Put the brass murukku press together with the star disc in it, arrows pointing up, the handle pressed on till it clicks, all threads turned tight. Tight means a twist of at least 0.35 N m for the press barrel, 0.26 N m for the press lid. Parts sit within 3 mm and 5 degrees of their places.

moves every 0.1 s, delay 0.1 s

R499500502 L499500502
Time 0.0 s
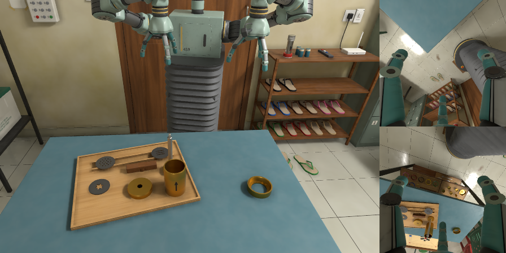C534 R473582503500600500599500487142t500418647i571541647m429541647e411542535 L558578478500600500401500512142t500582647i571459647m429459647e607538524

B502502501
B508506507
L501500500 B516510517
B525515526
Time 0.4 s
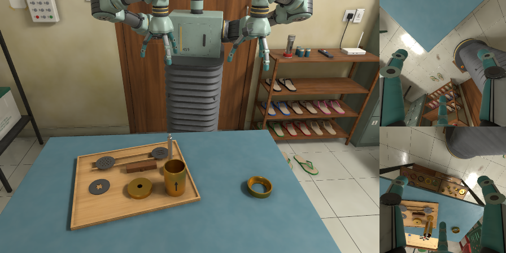C534 R478582497500600500600500491142t500418647i571541647m429541647e414542529 L564577475500600500400500509142t500582647i571459647m429459647e610539523

B533518534
B540521541
B544523548
B548526552
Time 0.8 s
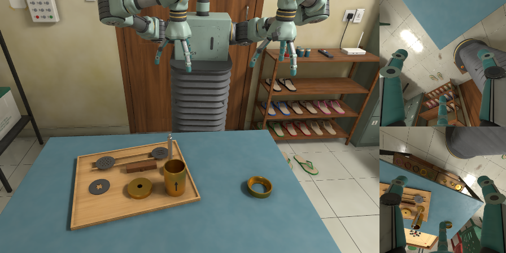C534 R496583478500600500600500501142t500418647i571541647m429541647e431542501 L584578465500600500400500498142t500582647i571459647m429459647e626539519

B550527555
B551526558
B551525559
B550524556
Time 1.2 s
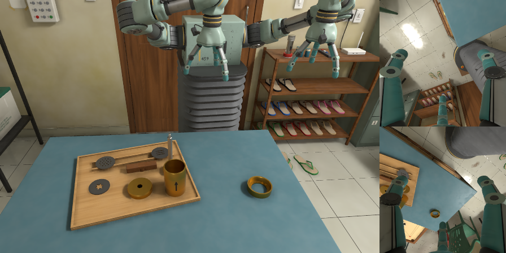C534 R531583454500600500598500519142t500418647i571541647m429541647e460542468 L620578457500600500402500480142t500582647i571459647m429459647e649539517

B546522551
B541520545
B535517539
B528514532
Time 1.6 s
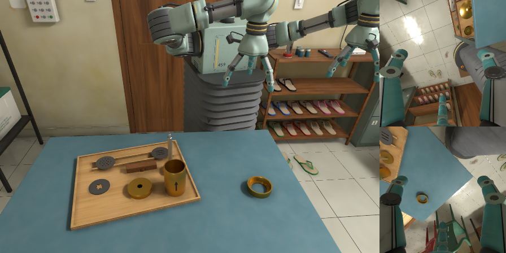C534 R557583440500600500595500531142t500418647i571541647m429541647e486542444 L645578455500600500405499468142t500582647i571459647m429459647e667539518

B520510523
B512506513
hold
hold
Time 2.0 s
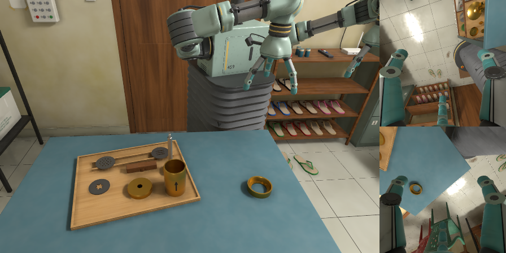C534 R564583437500600500594500535142t500418647i571541647m429541647e496542437 L651578455500600500406500465142t500582647i571459647m429459647e674539519

hold
hold
hold
hold
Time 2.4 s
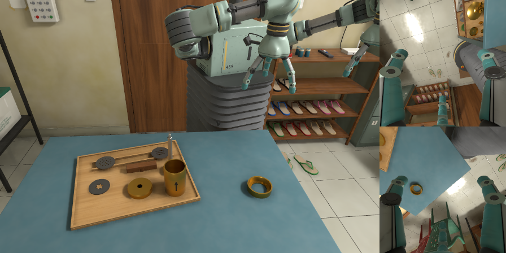C534 R564583437500600500594500535142t500418647i571541647m429541647e496542437 L651578455500600500406500465142t500582647i571459647m429459647e673539519

hold
hold
hold
hold
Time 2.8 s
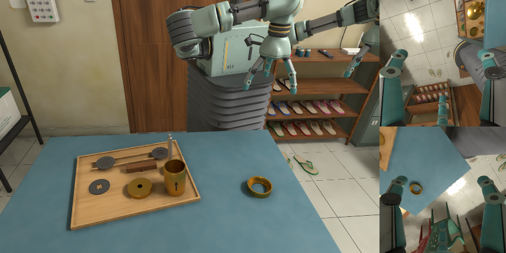C534 R564583437500600500594500535142t500418647i571541647m429541647e496542437 L651578455500600500406500465142t500582647i571459647m429459647e673539519

hold
hold
Lt500488505i494503503m506503503
Lt500456511i480510508m519511508
Lt500425505i459520510m539523510
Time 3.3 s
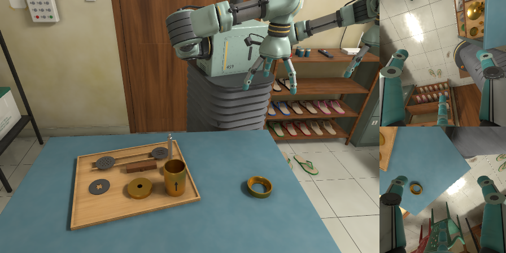C534 R564583437500600500594500535142t500418647i571541647m429541647e496542437 L651578455500600500406500465117t500557655i561464651m438464651e673539519

Lt500406484i451524507m547528507
Lt500427476i462518503m536521503
Li479510500m520512500
Li491505499m508505499
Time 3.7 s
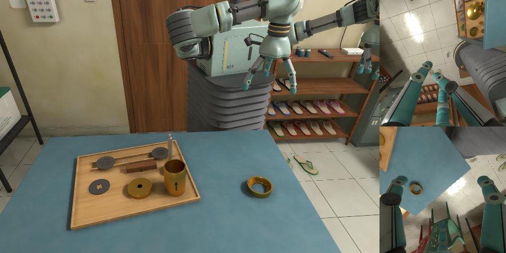C534 R564583437500600500594500535142t500418647i571541647m429541647e496542437 L651578455500600500406500465036t500474636i520483657m477487657e673539519

Li492505497m508505497
Lt500506504i492507488m510506488
Lt500521511i494507470m510505470
Lt500528513i503503461m498498457
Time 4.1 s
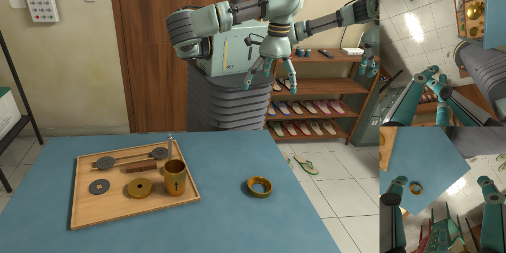C534 R564583437500600500594500535142t500418647i571541647m429541647e496542437 L651578455500600500406500465013t500477638i507493645m492496645e673539519

Lt500521509i508498467m492495464
Lt500516508
Lt500509504i502497488m498497494
Lt500505501i502499494m499499497
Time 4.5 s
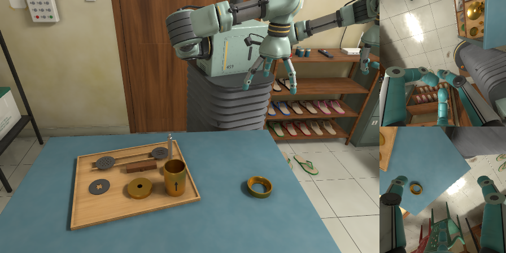C534 R564583437500600500594500535142t500418647i571541647m429541647e496542437 L651578455500600500406500465011t500496645i515491612m484491610e673539519

R498499501t500502500i498499500m502499500 L498499501t500504501
R491500498t500511500i491495500m509495500 L493503497
R481501494t500512500i490494500m510494500 L485509492
R463504487500497500500t500510500i491495500m509495500 L472520482499499504500
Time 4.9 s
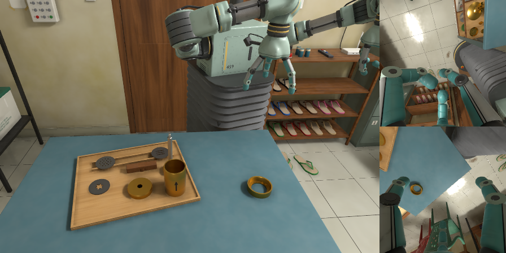C534 R560583436500600500594500535126t500429647i562536647m438536647e494542437 L648580453500600500406499465009t500500647i516491608m484491608e673540517

R447506480500494500500t500507499i491495499m509495499 L460530474496497509500
R433509475500490500500t500506500i491495500m509495500 L451539468493495516500
R427511473500487500500t500505500i491495500m509495500 L447542466491493522500
R425512473500485500500t500506500i490494500m510494500 L446544465489492526500
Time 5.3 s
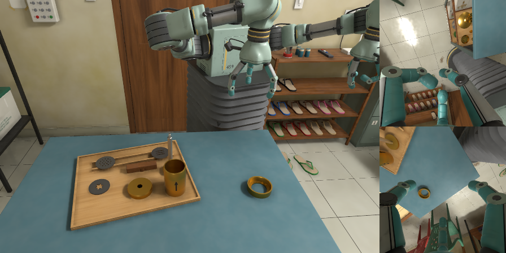C534 R539587427500600500589500545106t500436647i552530647m448530647e475545439 L632593442482598492410480460009t500500647i516491608m484491608e673552508

R426512473500484500500t500507500i490494500m510494500 L446544465487492527500
R426513472500483500500t500508500i490494500m510494500 L447545465486492527500
R426514472500483501500t500508500i490494500m510494500 L446545465486492526500
R426515472500483501500t500508500i496498500m504498500 L446546464485491526500
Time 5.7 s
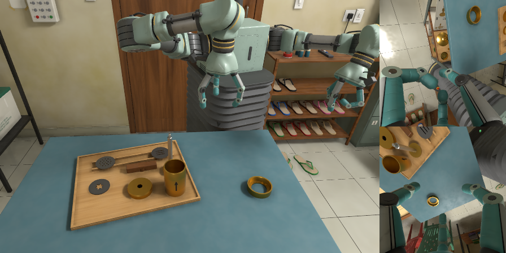C534 R514591418500600501579499562082t500446647i540523647m460523647e454549447 L613608429455586475425449458009t500500647i516491608m484491608e673575502

R426517473499483501500t500508500i496497500m504497500 L445546464484491526500
R427518473499483500500t500508500i497498500m503498500 L446547465483491526500e480585495
R427519473499483500500t500501500i496498500m504498500 L446547465483491525500e472586497
R428520473500484501500t500513498i481489495m519489495 L448547466483491525500
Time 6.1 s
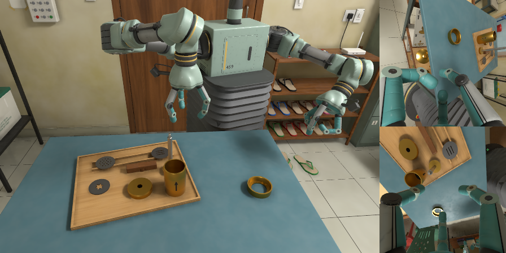C534 R492597409501600500567499574072t500453647i537521647m463521647e440554455 L597622418439567459445426462009t500500647i516491608m484491608e668602500

R428521473500484501500t500505500i499500500m501500500 L450546467482491524500
R429524473499483501500t500513498i488493497m512493497 L459541474483492521500
R430526474499483501500t500498501i509505502m491505502 L470533481485493517500
R431529475499483501500 L483520490489495512500
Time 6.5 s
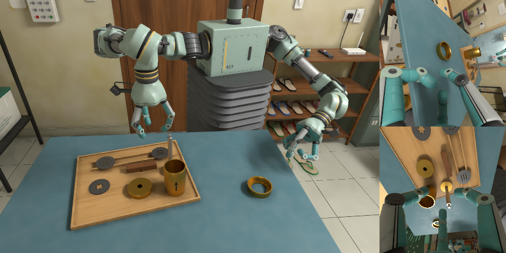C534 R468605399501600500551499586051t500463646i528516645m472516645e434559460 L581635407429541443468409474009t500500647i516491608m484491608e655626502

R433532475499483501500
R435537476499483500500 L498502499
R438542477499483500500
R445547480499484501500
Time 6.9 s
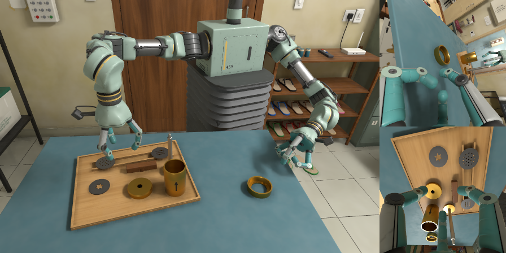C534 R442620390501600501531499595068t500458647i536521647m464521647e432564460 L579638406429534439474406478009t500500647i516491608m484491608e652632504

R455551484499484501500
R470548489499485501500
R484540494499487501500
R494525497 L501498502
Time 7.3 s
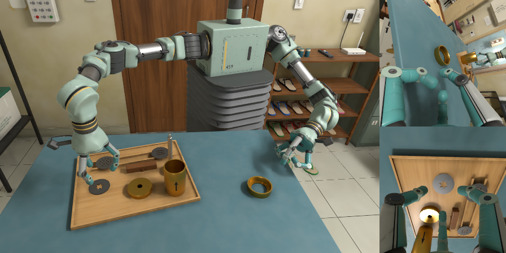C534 R432635386500600501517499599068t500458647i536521647m464521647e435571456 L579638406429534439474406478009t500500647i516491608m484491608e652632504

R499511500499496500500
hold
hold
hold
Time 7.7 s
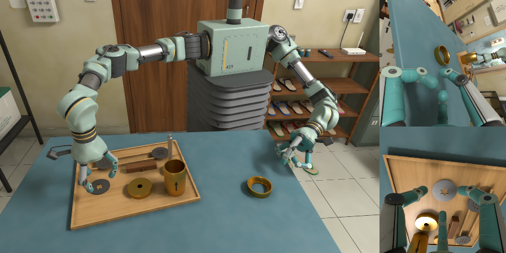C534 R432638385500600500513500599068t500458647i536521647m464521647e435572456 L580638406429534439474406478009t500500647i516491608m484491608e652632504

hold
hold
R501497503 L501498502
R502496503 L501497502
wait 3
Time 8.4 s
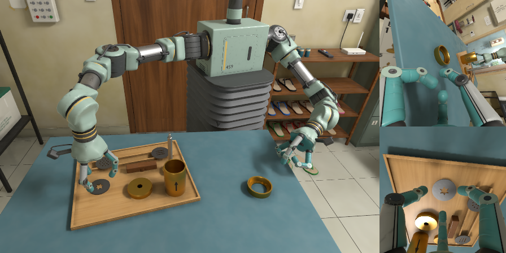C534 R432637386500600500513500599068t500458647i536521647m464521647e434572457 L580637406429534439474406478009t500500647i516491608m484491608e652631504

R500507504
R499516506t500505500i496498500m504498500
R499522507i495498500
R500520504t500505500i495498500m505497500
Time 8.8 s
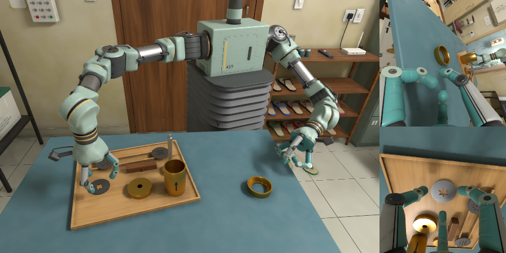C534 R432642387500600500513500599062t500461647i534520647m466520647e434574457 L580637406429534439474406478009t500500647i516491608m484491608e652631504

R500513503t500506500i495497500m505497500
Rt500506500i495497500m505497500
Rt500506500i495497500m505497500
Rt500506500i500499500m505497500
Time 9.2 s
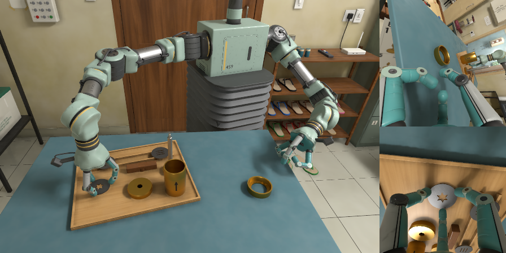C534 R432645387500600500513500599050t500468647i529517647m471516647e433575457 L580637406429534439474406478009t500500647i516491608m484491608e652631504

Rt500506500m505497500
Rt500503500m505497500
Rt500503499i498499499m502499499
R500500502t500507497i492496497m507495497
Rt500511496i487493496m512492495
Rt500513496i485492495m516491494
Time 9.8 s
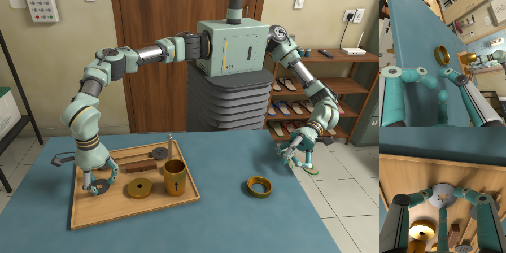C534 R432645387500600500513500599047t500470647i529516646m473516647e433575457 L580637406429534439474406478009t500500647i516491608m484491608e652631504

Rt500513496
hold
R500494502
R501484502
R507468502500498500500
R518451502500494500500
R534444502500490500500
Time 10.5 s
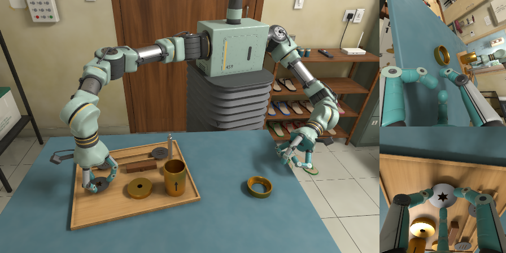C534 R433638387500600500511500599047t500470647i529516647m473517647e433572458 L580637406429534439474406478009t500500647i516491608m484491608e652631504

R550444502500486501500e510473494
R563452502500484501500e515474489
R572461502500482500500
R577470502500482500500
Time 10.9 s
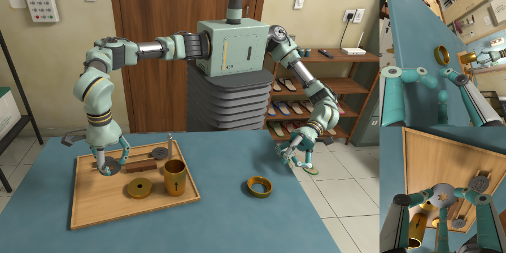C534 R452621387500600500494500600047t500470647i529516647m473517647e436564456 L580637406429534439474406478009t500500647i516491608m484491608e652631504

R580478502500481500500
R582484502501482500500
R583489503501482500500
R584493503500482499500
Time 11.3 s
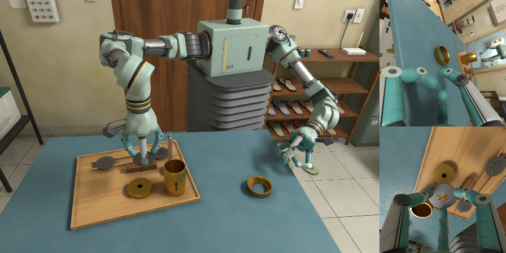C534 R476616387499600500475500597047t500470647i529516647m473517647e446559449 L580637406429534439474406478009t500500647i516491608m484491608e652631504

R584497503500482499500
R583500503500482499500
R583504502500482500500
R583508502500481500500
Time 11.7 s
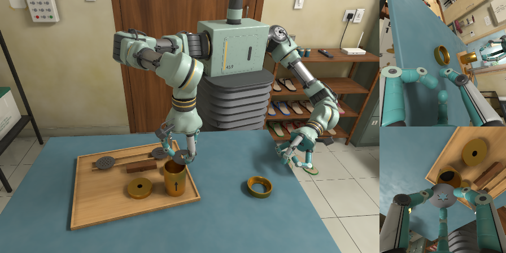C534 R504615388500600500455500589047t500470647i529516647m473517647e461557441 L580637406429534439474406478009t500500647i516491608m484491608e652631504

R583512503500482500500
R581516502500482499500
R579521503500482499500
R575528502499482499500
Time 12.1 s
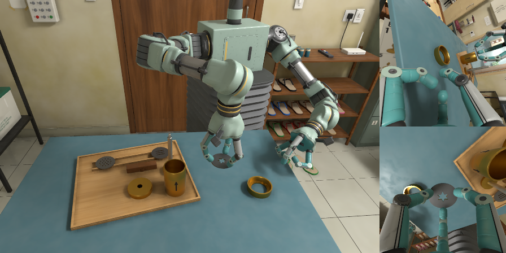C534 R535621388500600501435499576047t500470647i529516647m473517647e481559433 L580637406429534439474406478009t500500647i516491608m484491608e652631504

R568536503499482499500
R554539502499483499500
R535537502500485499500
R518527501499489500500
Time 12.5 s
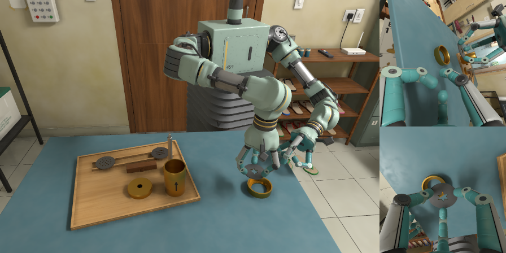C534 R554632388500600500422500563047t500470647i529516647m473517647e498567430 L580637406429534439474406478009t500500647i516491608m484491608e652631504

R506515502
hold
hold
R499499501500500499500
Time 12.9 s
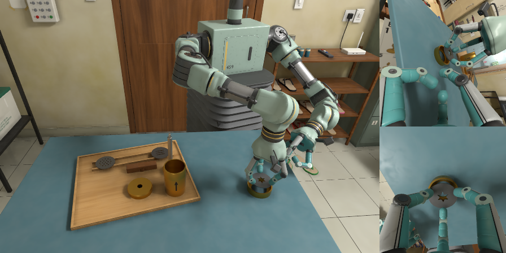C534 R557638388500600500418500557047t500470647i529516647m473517647e500569430 L580637406429534439474406478009t500500647i516491608m484491608e652631504

hold
hold
R500498501
hold
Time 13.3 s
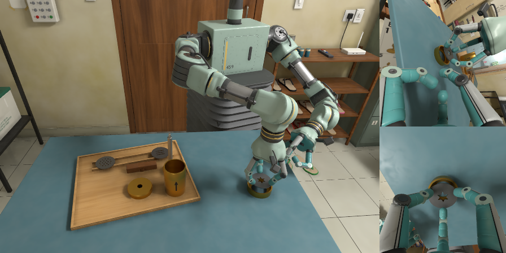C534 R557638388500600500418500557047t500470647i529516647m473517647e499569430 L580637406429534439474406478009t500500647i516491608m484491608e652631504

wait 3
R499498502
R498499502
hold
R499499501
hold
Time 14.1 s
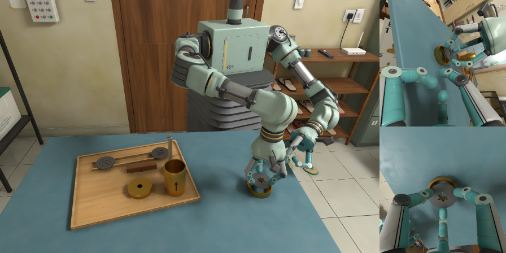C534 R556638388500600500418500557047t500470647i529516647m473517647e499569430 L580637406429534439474406478009t500500647i516491608m484491608e652631504

R500498501
hold
R500499502
R500504502
R500510502
R500513501
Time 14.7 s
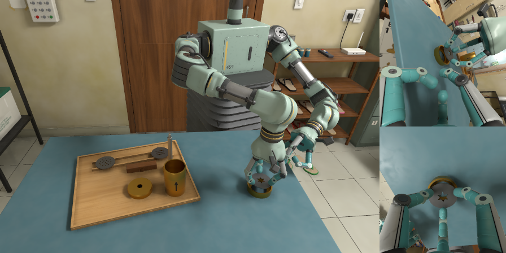C534 R556639388500600500418500557047t500470647i529516647m473517647e499570430 L580637406429534439474406478009t500500647i516491608m484491608e652631504

R500512501m515490494
R500507501t500507497i490494496m509493496
Rt500496499i499500499m499499499
Rt500489500i506504500m492503500
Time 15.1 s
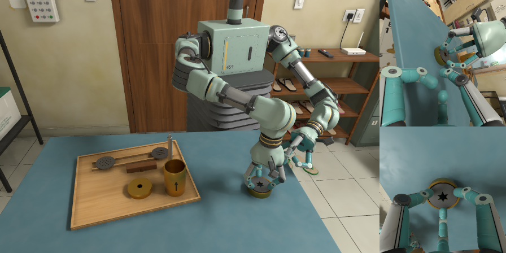C534 R556643388500600500418500557047t500469646i529516646m473516647e500573429 L580637406429534439474406478009t500500647i516491608m484491608e652631504

Rt500488500i508505500m491505500
Rt500488501m490505501
Rt500495500i507504500m491505500
Rt500499500i503502500m496502500
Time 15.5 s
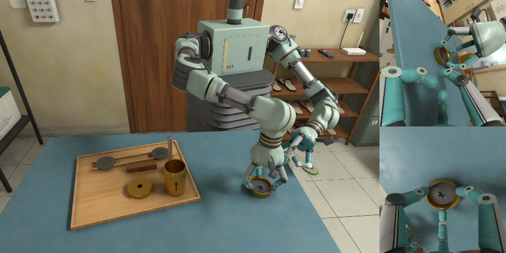C534 R556643388500600500418500557068t500457647i536521646m464521647e500573429 L580637406429534439474406478009t500500647i516491608m484491608e652631504

Rt500501500i500500501m500500499
Ri499499500m502499500 L499498502
Rt500501500
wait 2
R491494501t500496500i504503500m496502500
R481489501500499500500t500493500i506504500m494503500
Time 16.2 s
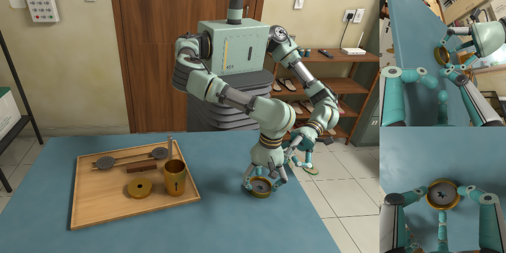C534 R556643388500600500418500557067t500458647i536520646m464521647e499572429 L580637406429534439474406478009t500500647i516491608m484491608e652631504

R463480500500493500500t500494500
R449473499500486500500
R438468498500477500500
R433466499500470501500
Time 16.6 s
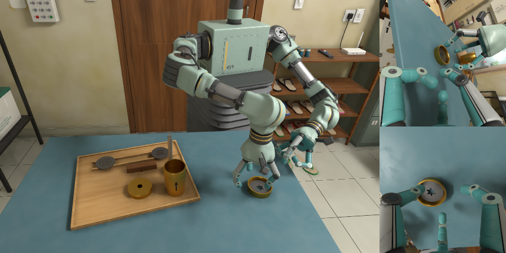C534 R541635387500600500411501546079t500452647i542524646m459524646e486567431 L580637406429534439474406478009t500500647i516491608m484491608e652631504

R431466499500466501500
R430466499500465500500
R429467499501464500500
R429469499501464500500
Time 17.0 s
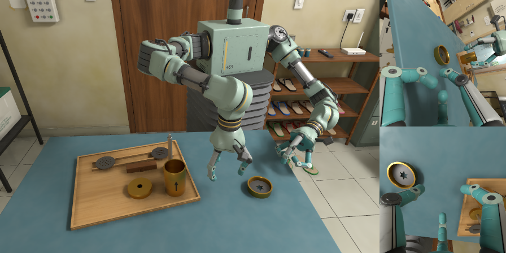C534 R518625386501600500400501507080t500452647i542524646m459524646e468560437 L580637406429534439474406478009t500500647i516491608m484491608e652632504

R431472499500464501500
R435476499500465501500
R448486499500469501500
R463495500500474501500
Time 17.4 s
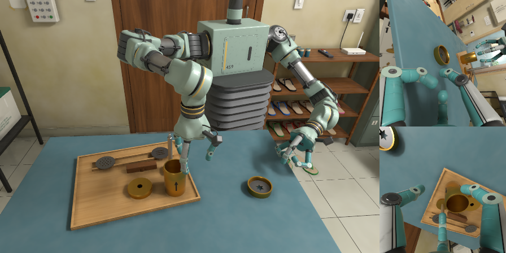C534 R495617386500600500405500467080t500452647i542524646m459524646e455556444 L579637406429534439474406478009t500500647i516491608m484491608e652631504

R480501500500483501500
L501499501
R498499501
R500498502500500500500
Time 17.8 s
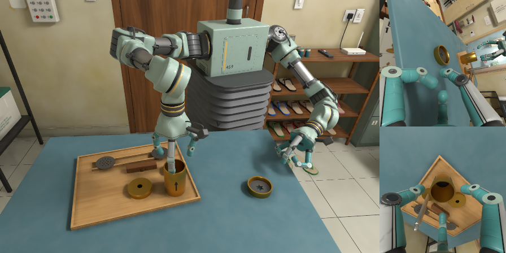C534 R490617385500600500411500454080t500452647i542524646m459524646e453556446 L580637406429534439474406478009t500500647i516491608m484491608e652631504

hold
hold
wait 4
R502498501
hold
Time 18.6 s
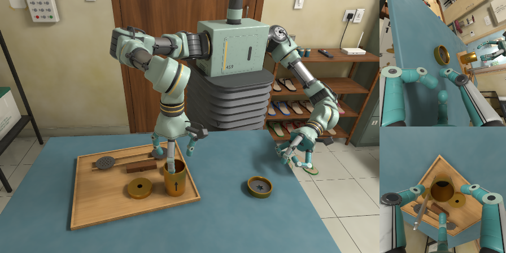C534 R490617385500600500411500454080t500452647i542524646m459524646e452556446 L580637406429534439474406478009t500500647i516491608m484491608e652631504

hold
hold
hold
R501511502t500505500i496497500m504498500
R501523503
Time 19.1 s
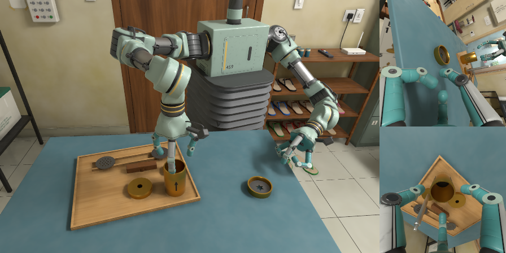C534 R491619385500600500411500454076t500454647i540523646m460523647e453556445 L580637406429534439474406478009t500500647i516491608m484491608e652631504

R500529503t500505500m504498500
R500526502t500505500i496498500m504498500
R500515502t500505500i496498500m504498500
R501507502t500505500i496498500m504498500
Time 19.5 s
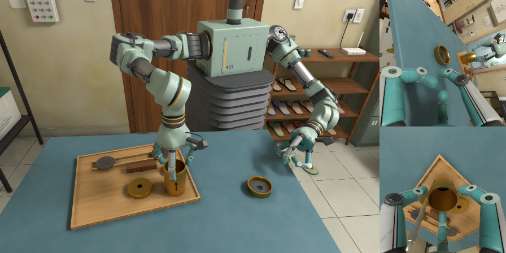C534 R490627386500600500411500454066t500460647i536520646m464521647e452561445 L580637406429534439474406478009t500500647i516491608m484491608e652631504

Rt500505500i496498500m504498500
Rt500500499i496498500m504498500
Rt500499500i501500500m504497500
R500498501t500501500i499499500m501500500
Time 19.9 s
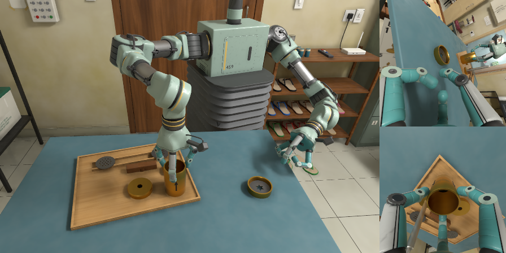C534 R491628386500600500411500454062t500461646i535520647m467519647e452561445 L580637406429534439474406478009t500500647i516491608m484491608e652631504

Rt500514497i484491496m516491495
Rt500527491i469482487m530483486
Rt500534485i460477478m539478477
hold
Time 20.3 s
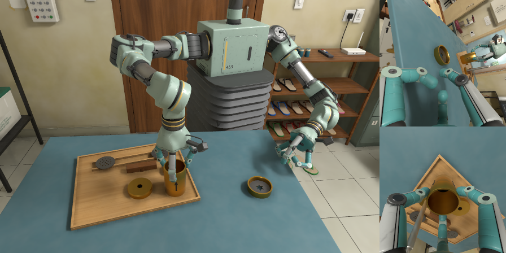C534 R491628386500600500411500454057t500464646i533519646m469518646e452561445 L580637406429534439474406478009t500500647i516491608m484491608e652632504

R501493501t500532486
R503484501
R514474502500496500500t500531487
R532467503500490500500
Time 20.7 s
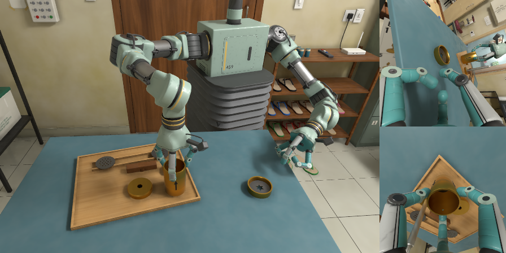C534 R491625385500600500412500453057t500465646i533520646m469518646e452559445 L579637406429534439474406478009t500500647i516491608m484491608e652632504

R551468504500481500500
R566475504500474500500
R574484504500469500500
R577492505500466500500
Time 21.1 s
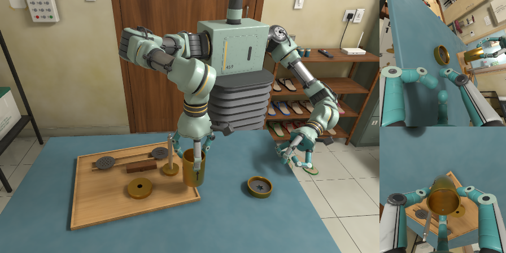C534 R511616386500600500427500432057t500464646i533520646m469518646e465554440 L580637406429534439474406478009t500500647i516491608m484491608e652631504

R577497505500465500500
R577501505500465500500
R576504505499465499500
R574507505499465499500
